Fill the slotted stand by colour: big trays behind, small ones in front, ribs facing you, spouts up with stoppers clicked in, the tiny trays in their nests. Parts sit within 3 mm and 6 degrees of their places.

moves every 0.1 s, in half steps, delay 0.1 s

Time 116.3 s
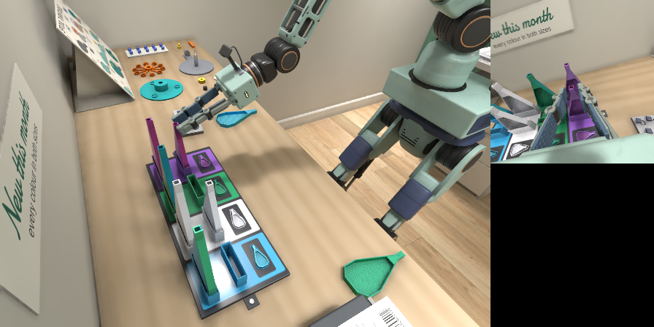C543 R467597389419541458454500589028e570496438

R530460521509496504500
R541458537523488507500
R548476552541478511500
R551502571562466517500
R551520575573458522500
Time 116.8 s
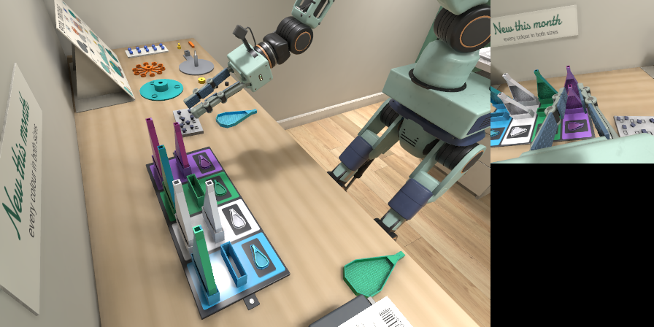C543 R476589397421544459447482583028e580486440

R549526575577454523500
R545526569577450523500
R541526567578446521500
R540526566578444521500
R539524562573442522500
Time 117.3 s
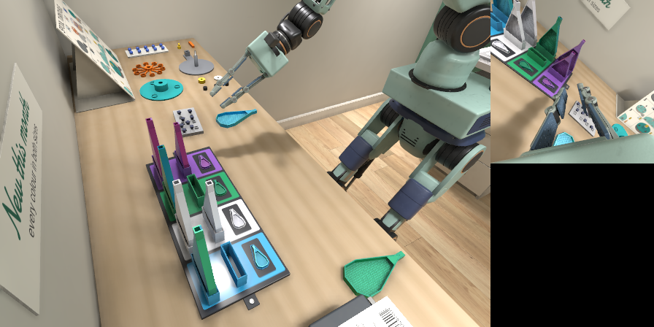C543 R488595417428557461433428520028e586481441

R539524562574438520500
R539524564572436519500
R540526564571434521500
R540526564568432519500
R540526564566432519500
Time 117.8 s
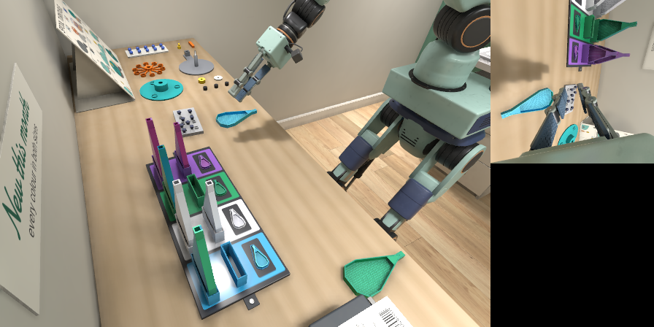C543 R499602434437569464464433436028e588480442

R541526567562430517500
R546530571560430516500
R547532576557430515500
R544534570547438511500
R535534558536452508500
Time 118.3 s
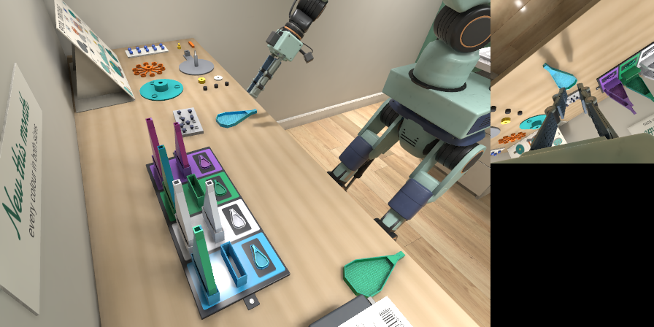C543 R511610454447579469529482406028e586481445

R520534536522470505500
R504530512
R498522499502498501500
R497510497
hold
